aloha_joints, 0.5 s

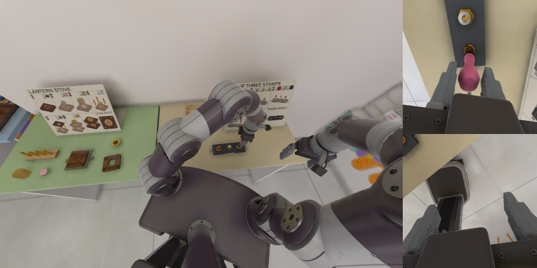R joints 19 -11 17 126 0 47 -20, 296 -272 276, 1 0 -100, 0 -100 0, 94. L joints -38 38 21 83 0 37 136, 414 -86 105, 0 -1 -100, 99 16 0, 37. Torso joints 784. Base. Camera 5 20 783, 47 17 -87, 33 -94 0
[-0.657, 0.669, 0.366, 1.451, 0.007, 0.646, 2.378, 0.40, 0.340, -0.190, 0.303, 2.198, 0.002, 0.818, -0.341, 1.00, 0.784, 0.000, 0.000, 0.000]

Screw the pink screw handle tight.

[-0.656, 0.666, 0.371, 1.450, 0.008, 0.643, 2.658, 0.23, 0.339, -0.190, 0.303, 2.198, 0.002, 0.818, -0.341, 1.00, 0.784, 0.000, 0.000, 0.000]
